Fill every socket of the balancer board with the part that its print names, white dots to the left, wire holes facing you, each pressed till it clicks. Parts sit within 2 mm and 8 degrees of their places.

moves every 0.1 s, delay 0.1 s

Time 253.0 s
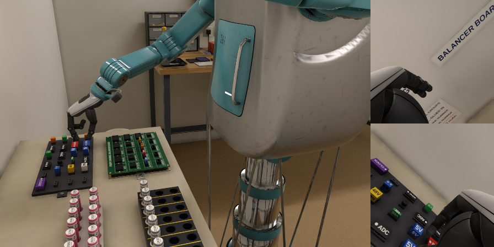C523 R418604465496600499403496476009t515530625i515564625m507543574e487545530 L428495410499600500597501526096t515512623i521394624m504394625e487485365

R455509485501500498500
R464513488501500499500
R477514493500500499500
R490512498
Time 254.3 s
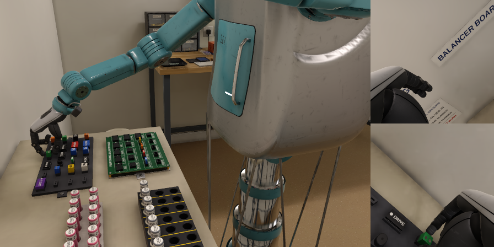C523 R397613457500600500403500475008t515531625i515564625m507543574e475546508 L428495410499600500597501526096t515512623i521394624m504394625e487485365

Rt500505500i500495500
Rt500503499i500497499
Rt500506498i501493498m500500498
Rt501510496i502490496m500500497
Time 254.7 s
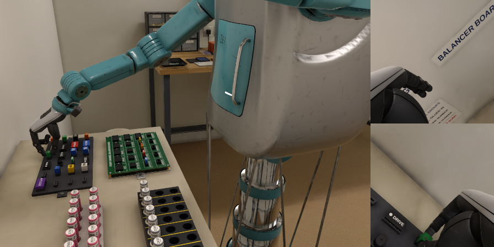C523 R396613457500600500403500475002t515535625i515560626m507543574e475546507 L428495410499600500597501526096t515512623i521394624m504394625e487485365

R500500500
R500497500t501511497i502489497m500500497
R500493500m500500497
R500488500m500500497e497494506
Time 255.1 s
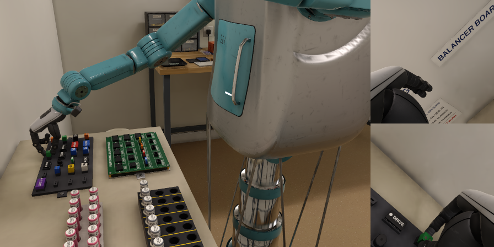C523 R396613457500600500403500475001t515536624i516559625m507544571e475545508 L428495410499600500597501526096t515512623i521394624m504394625e487485365

R502485500500498500500m500500497
R512484499501487500500
R523485497500475500500m500500497
R533489496500465500500
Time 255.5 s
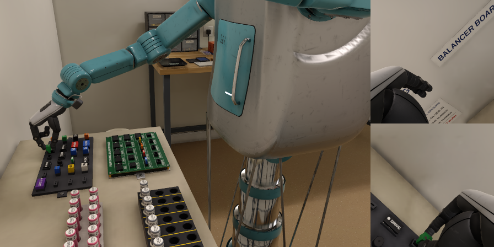C523 R398607457500600500405500468000t515536624i516559626m507544567e474543512 L428495410499600500597501526096t515512623i521394624m504394625e487485365

R540492496500458499500m500500497
R543494496500455499500
R543496496499454499500
R543497495499454499500m500501498
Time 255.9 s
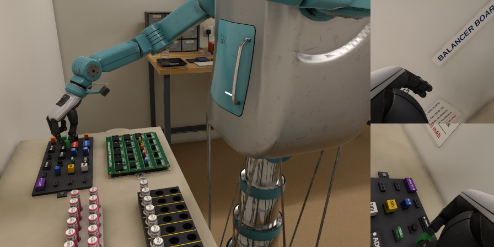C523 R417603455500600501445501416001t515536624i516559626m507544564e477536526 L428495410499600500597501526096t515512623i521394624m504394625e487485365

R542497495499455499500
R542498495500455499500
R541499495500456499500
R541499494499456499500
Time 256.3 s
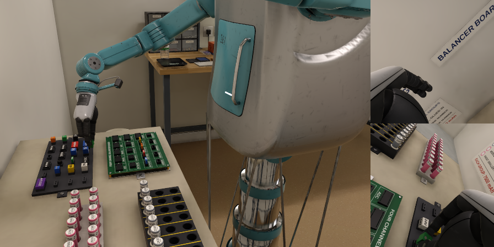C523 R433602453500600501501501400001t515536624i516559626m507545563e477536527 L428495410499600500597501526096t515512623i521394624m504394625e487485365

R541500494499456499500
R541500495500455499500e491500484
R542501495500455499500e490500481
R542502495500454499500e491503479
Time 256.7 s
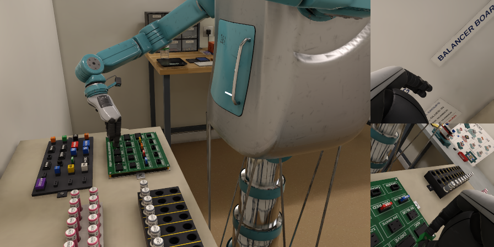C523 R450601451500600500562500421001t515536624i516559626m507545563e474537522 L428495410499600500597501526096t515512623i521394624m504394625e487485365

R543503494500454499500e492505476
R542504494500455499500e493505475
R541505495500456499500
R536509496500462500500
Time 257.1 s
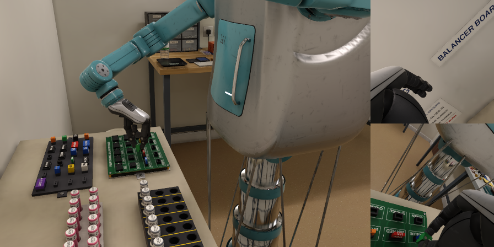C523 R469603449501600500597499478001t515536624i516559626m507545563e471538513 L428495410499600500597501526096t515512623i521394624m504394625e487485365

R529512496500470500500
R517510498500482500500
R505506499
R500505500
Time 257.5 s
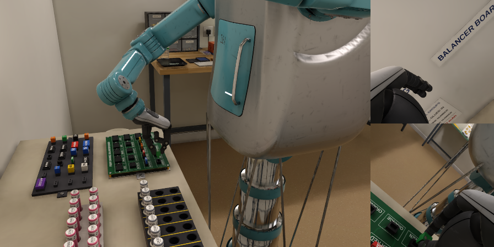C523 R481607447501600500597499523001t515536624i516559626m507545563e471541504 L428495410499600500597501526096t515512623i521394624m504394625e487485365

R500506500
hold
hold
hold
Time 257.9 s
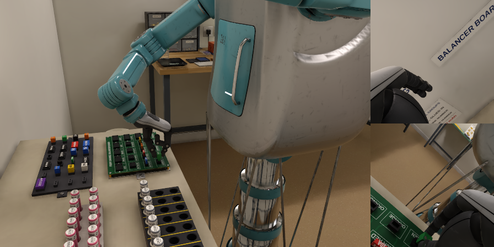C523 R481609447501600500597499523001t515536624i516559626m507545563e471542504 L428495410499600500597501526096t515512623i521394624m504394625e487485365

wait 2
R499500501501500499500
hold
R500502500
R500503500
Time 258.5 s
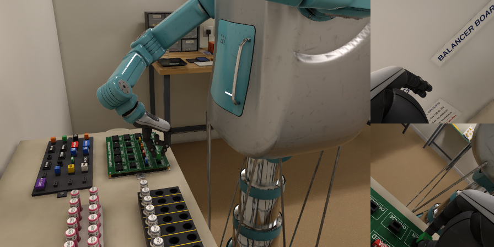C523 R481609448502600501597498523001t515536624i516559626m507545563e471542503 L428495410499600500597501526096t515512623i521394624m504394625e487485365

R500504500
R500504500
R500504500
hold
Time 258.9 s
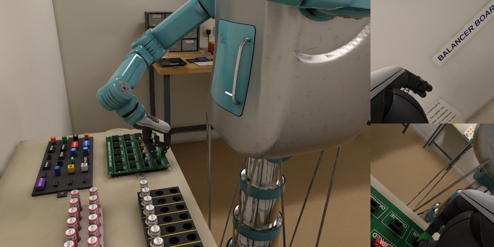C523 R481610447502600501597498523001t515536624i516559626m507545563e471542503 L428495410499600500597501526096t515512623i521394624m504394625e487485365

hold
R500502501500500501500t502514495i502486494m500500501
R501503501499500502500t504524490i504476489m500500502
R501505501499500502500t505533484i506468483m500500501
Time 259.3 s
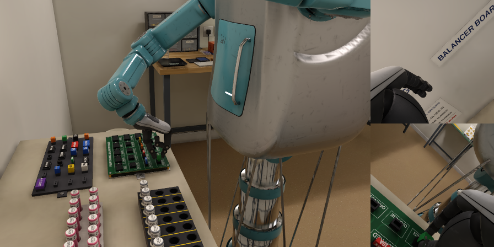C523 R481610448501600500597499523000t515536624i516558625m507545563e471543503 L428495410499600500597501526096t515512623i521394624m504394625e487485365

R500507501i507468483
R500509501m500500499
R500510501i507468482
R501510501
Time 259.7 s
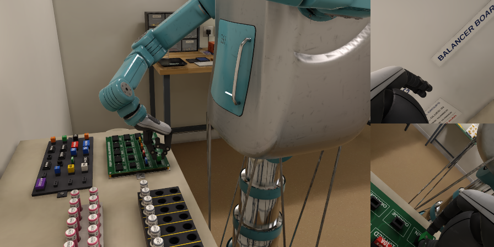C523 R481611448499600500597501523000t515537624i516558625m507545563e472543504 L428495410499600500597501526096t515512623i521394624m504394625e487485365

R501508501
R501508501t504533483i507469483
hold
R500504501
R500501501
R500500500
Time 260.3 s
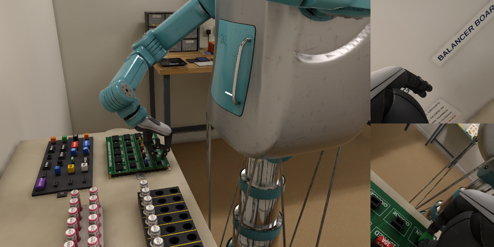C523 R481612448499600500597501523000t515536624i516557625m507545563e472543503 L428495410499600500597501526096t515512623i521394624m504394625e487485365

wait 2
Rt502518493i503483493
Rt501500500i500499500
Rt500499500i500501500
Rt500499500i500501500
Rt500499500i500502500
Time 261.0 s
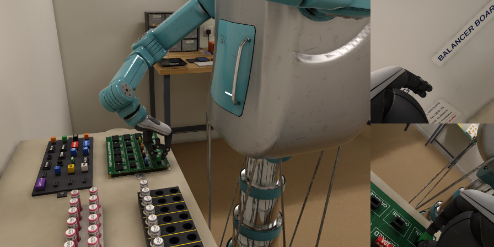C523 R481612448500600500597501523002t515534624i516559625m507545563e472543503 L428495410499600500597501526096t515512623i521394624m504394625e487485365

Rt500498500i500502500
Rt500496499i500504499
hold
Rt500497500i499501500m500499503
Ri499500501m500497504
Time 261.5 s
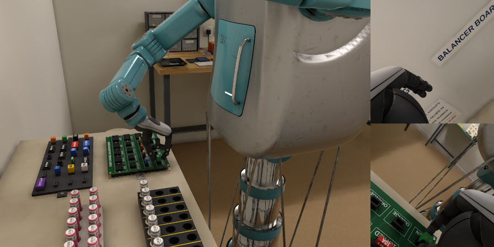C523 R481612448499600500597501523008t515531624i516563624m507545563e472543503 L428495410499600500597501526096t515512623i521394624m504394625e487485365

Rt500500501i500500501m500499507
R500499500m500500504
R500496500m499500503
R500493500m499500502
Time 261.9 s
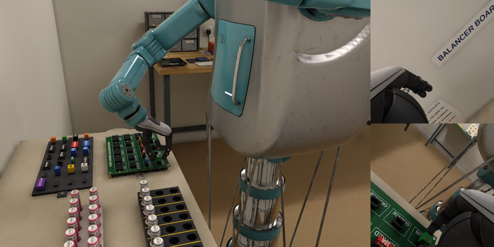C523 R481612448499600500597501523008t515530624i516563625m507543569e472543503 L428495410499600500597501526096t515512623i521394624m504394625e487485365

R500492500
R500492500m500500502
R493492503500507500500i499500500m500500502
R481489508500519500500m500500502
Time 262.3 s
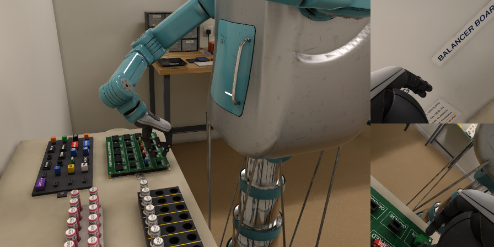C523 R481608447499600500597501523008t515530625i516563625m506543571e471542504 L428495410499600500597501526096t515512623i521394624m504394625e487485365

R469489513500530500500m500500502
R460492516500539500500m500501502e503488531
R456495517500543499500e505489531
R454497517499545499500e508492529
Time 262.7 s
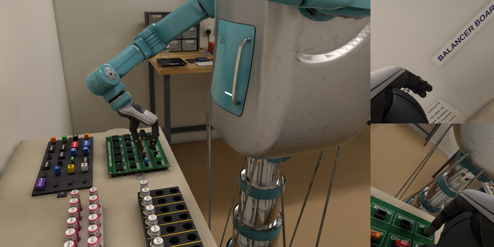C523 R469604452499600500598501482008t515530625i515564626m506543573e472538515 L428495410499600500597501526096t515512623i521394624m504394625e487485365

R455498517499545500500
R455499518500544501500
R456500517500544500500
R456500517500543500500
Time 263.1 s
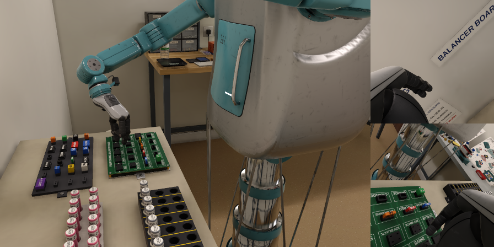C523 R449603460500600500565500424008t515530625i515564626m506543574e476535526 L428495410499600500597501526096t515512623i521394624m504394625e487485365

R456501517500543500500
R456501516500543501500e506494512
R456502516500543501500
R456502517501544501500
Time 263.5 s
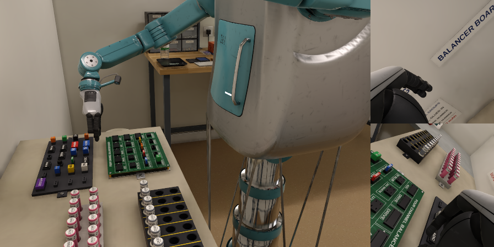C523 R430603467501600500506500400008t515530625i515564626m506543574e479534532 L428495410499600500597501526096t515512623i521394624m504394625e487485365

R456504517501544500500
R455504516500544500500
R455506516500545501500
R455506515501544501500
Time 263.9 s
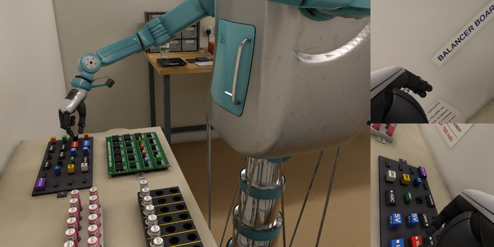C523 R408605476502600500436501423008t515530625i515564626m506543574e478533531 L428495410499600500597501526096t515512623i521394624m504394625e487485365

R458508514501541501500
R464512512501536501500
R475513508501525501500
R489512503501511501500
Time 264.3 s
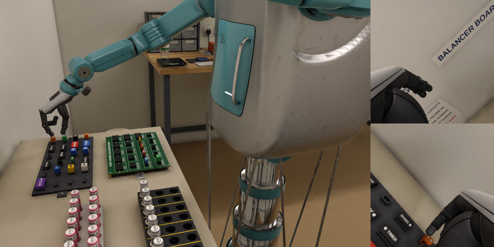C523 R393608482501600499406501466008t515530625i515564626m506543574e475536523 L428495410499600500597501526096t515512623i521394624m504394625e487485365

R497510500
R500508500
R500506499
hold
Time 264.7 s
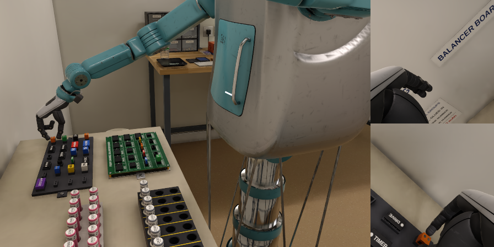C523 R390612483501600500403500475008t515530625i515564626m506543574e474538519 L428495410499600500597501526096t515512623i521394624m504394625e487485365

hold
hold
Rt500506500i501494500
R500500499
Ri501494500
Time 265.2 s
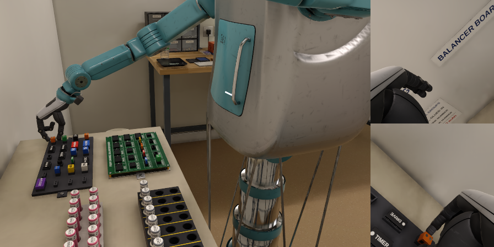C523 R390613483500600500403500475007t515531625i515563626m506543574e474538518 L428495410499600500597501526096t515512623i521394624m504394625e487485365

Rt500503500i500498500
Rt500504498i500495498
Rt501508497i501491497m500500497
R499500500t501511496i502488496
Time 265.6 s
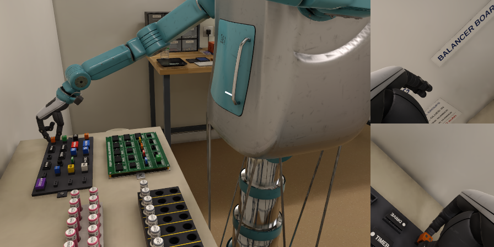C523 R390613482500600500403500475002t515534625i516559626m506543574e474538518 L428495410499600500597501526096t515512623i521394624m504394625e487485365

R499499500m500500497
R500497500m500500497
R500493500m500500497
R500488500m500500497
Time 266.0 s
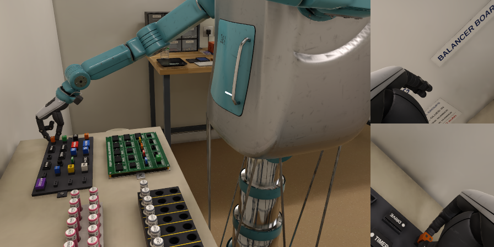C523 R390613482500600500403500475001t515535624i516558625m506544571e473538518 L428495410499600500597501526096t515512623i521394624m504394625e487485365

R502483500
R513482497m500500497e505492520
R527484493e511493526
R539488490
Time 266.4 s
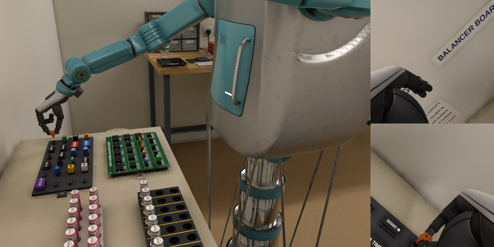C523 R392606482500600500403500475001t515535624i516558626m506544568e474536523 L428495410499600500597501526096t515512623i521394624m504394625e487485365

R546492488m500500497
R549495487
R549495487500500500500
R550497487m500501498
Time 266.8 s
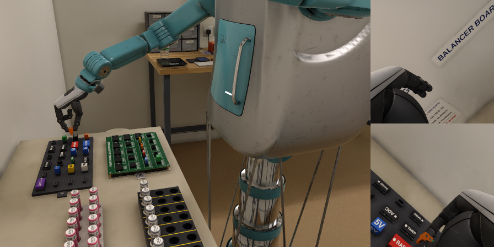C523 R410602477500600500403500475001t515535624i516558626m506544564e483535535 L428495410499600500597500526096t515512623i521394624m504394625e487485365

R550498487
R550498487e513501511
R549499487500501500500e512503508
R549500487e512506505
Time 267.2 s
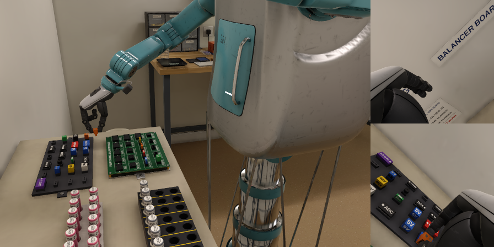C523 R432601471499600500403499475001t515535624i516558626m507545563e490536541 L428495410499600500597500526096t515512623i521394624m504394625e487485365

R549500487
R549501487
R549503486
R548504486
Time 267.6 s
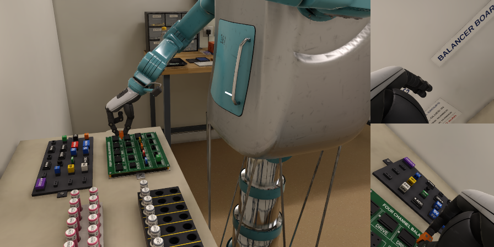C523 R454601466499600500403499476001t515535624i516558626m507545562e495540542 L428495410499600500597500526096t515512623i521394624m504394625e487485365

R548506487
R542509489
R533512491500501500500e512514493
R518512495e506508495
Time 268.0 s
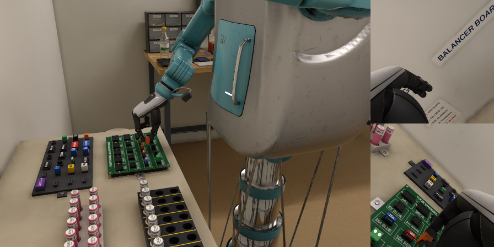C523 R474603460499600500403499476001t515535624i516558626m507545562e502548540 L428495410499600500597501526096t515512623i521394624m504394625e487485365

R505511498
R500509500
R500506500
R500503500
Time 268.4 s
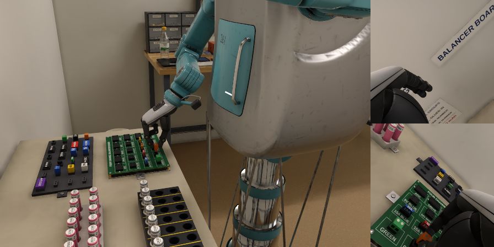C523 R478608459499600500403499477001t515535624i516558626m507545562e504550538 L428495410499600500597501526096t515512623i521394624m504394625e487485365

hold
hold
R499501501
R500501501499500500500
R500502501
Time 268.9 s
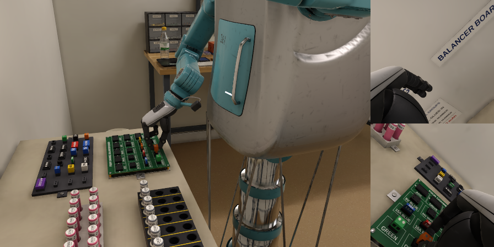C523 R478609459499600500403499477001t515535624i516558626m507545562e504550538 L428495410499600500597501526096t515512623i521394624m504394625e487485365

R500503500
R500504500
R501504500
hold
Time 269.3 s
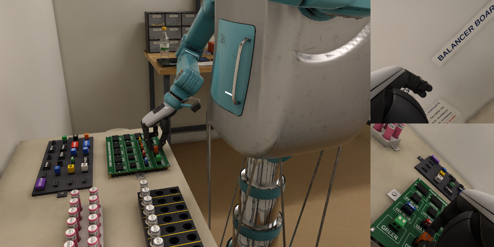C523 R478610459499600499403499477001t515535624i516558626m507545562e505550538 L428495410499600500597501526096t515512623i521394624m504394625e487485365

hold
R500502501498499498500t501513496i502486495m500500501
R500502501497499496500t503523491i505477489m500500502
R501504501t504532485i506468483m500500501
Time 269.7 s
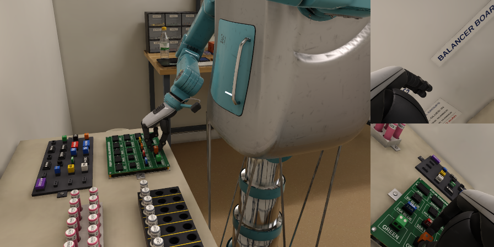C523 R478610459500600498403499477001t515535624i516558625m507545563e505550539 L428495410499600500597501526096t515512623i521394624m504394625e487485365

R502507500i507468482
R503508501t505533484m500500499
R504509501
R504510501500500499500
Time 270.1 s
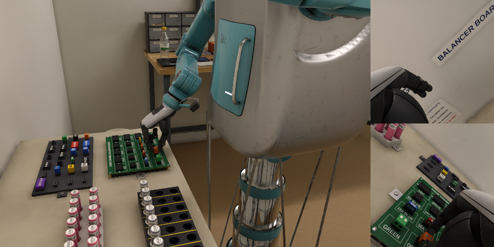C523 R478611459501600496403501476000t515536624i516557625m507545563e505549540 L428495410499600500597501526096t515512623i521394624m504394625e487485365

R504509501
hold
hold
R502504501
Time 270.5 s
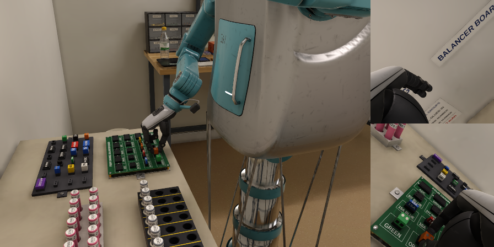C523 R478612459501600495403500477000t515537624i516558625m507545563e505549540 L428495410499600500597501526096t515512623i521394624m504394625e487485365

R501500500
R500500500
hold
hold
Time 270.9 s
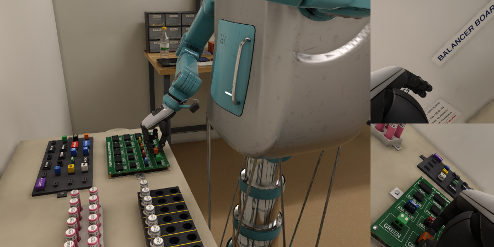C523 R478612459502600496403501476000t515536624i516558625m507545563e505549540 L428495410499600500597501526096t515512623i521394624m504394625e487485365

Rt502517494i503483493
Rt499500500i500499500
Rt500499500i500501500
Rt500499500i500501500
Rt500498500i500501500
Rt501497500i500502500
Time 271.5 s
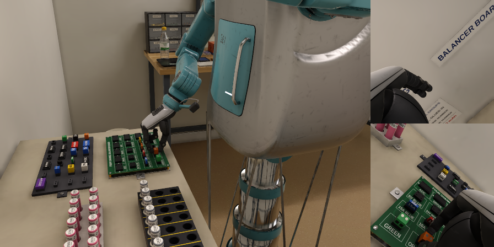C523 R478612459502600496403501476003t515534624i516560626m507545563e505549540 L428495410499600500597501526096t515512623i521394624m504394625e487485365

R500500500t500496499i499503499
Rt500497500i499503499
Rt500498500i500502500m500500501
Rm500500502
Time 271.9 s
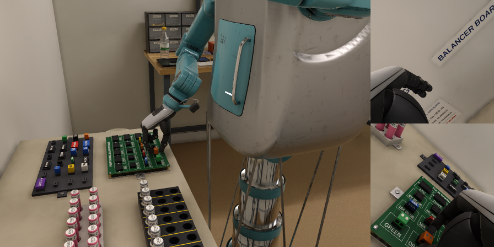C523 R478612459502600496403501476008t515531624i515563625m507545563e505549540 L428495410499600500597501526096t515512623i521394624m504394625e487485365

Rm500499507
R500499500m500499505
R500496500m500499507
R500493500m500500505
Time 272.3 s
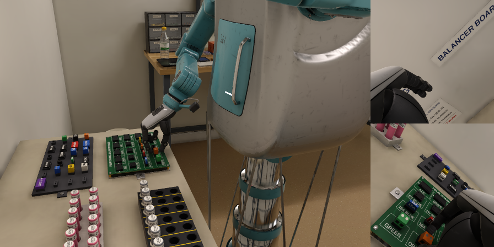C523 R478611459502600496403501476009t515530624i516564625m507544568e505549540 L428495410499600500597501526096t515512623i521394624m504394625e487485365

R500492500m500500505
R500492500
R494491503
R484488508
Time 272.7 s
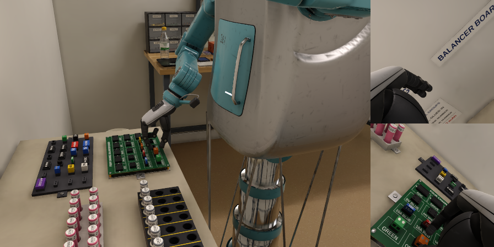C523 R478608459502600496403501476008t515530624i516564625m507543574e505548540 L428495410499600500597501526096t515512623i521394624m504394625e487485365

R472488513
R460491519501499500500
R454495522
R452497523501500501500e486477509
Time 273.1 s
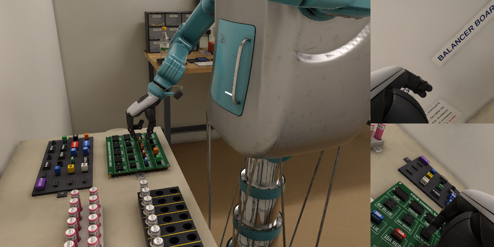C523 R464604466502600497403502476008t515530624i516564625m507543574e500541544 L428495410499600500597501526096t515512623i521394624m504394625e487485365

R453499523501500501500
R453500523
R453502523501500501500
R452503523
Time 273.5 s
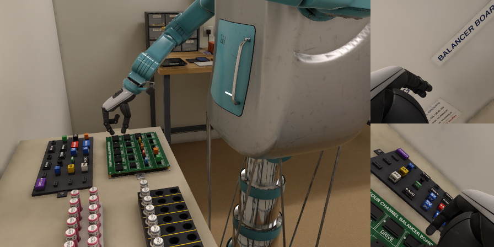C523 R444603476502600498403501476008t515530624i516564625m507543574e495533547 L428495410499600500597501526096t515512623i521394624m504394625e487485365

R452505522
R453507521501499501500
R459510519
R468514515
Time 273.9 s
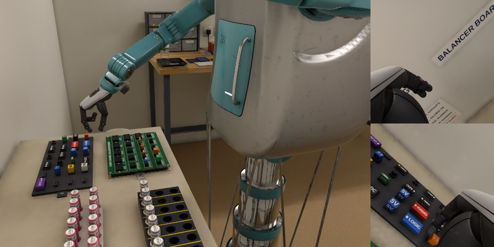C523 R423606486501600500403501475008t515530624i516564625m507544574e491531545 L428495410499600500597501526096t515512623i521394624m504394625e487485365

R480514510
R491511504
R498509501
R501508500
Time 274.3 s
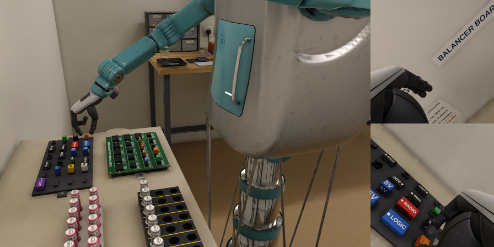C523 R416611489501600500403500475008t515530624i516564625m507544574e488533541 L428495410499600500597501526096t515512623i521394624m504394625e487485365

R501505500
R500502500
hold
hold
Rt500501500i500497500
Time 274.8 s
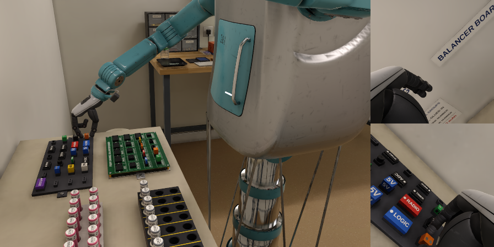C523 R416613489500600500403500475008t515530624i516564625m507544574e488535541 L428495410499600500597501526096t515512623i521394624m504394625e487485365

R499500501t500504500i500495500
Ri500495500
Ri500495500
Rt500503500i501495500
Rt500501500i500497499
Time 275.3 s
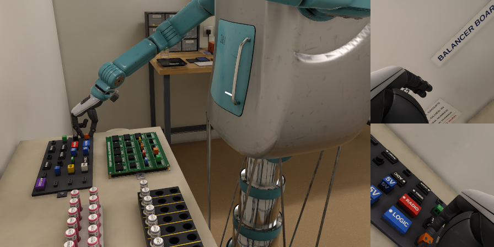C523 R416613489500600500403500475003t515533624i516559626m507544574e488535541 L428495410499600500597501526096t515512623i521394624m504394625e487485365

Rt501505499i501494498m500500499
Rt501509497i501491496m500500497
R500497500t501510497
R500493500t501511497i502490497m500500497
